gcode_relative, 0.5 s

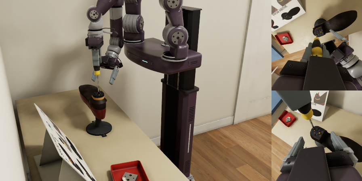R 359 -5 275, 59 37 -72, 52 -85 0, 94. L 398 33 387, 1 1 -100, -62 -79 -1, 32. Base. Camera 919 1213 795, -48 -78 -40, -85 53 -1

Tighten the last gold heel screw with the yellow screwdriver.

T2 G91 G1 X0.1 Y0.2 Z0.0 A-0.3 B0.1 C42.3 S0.0
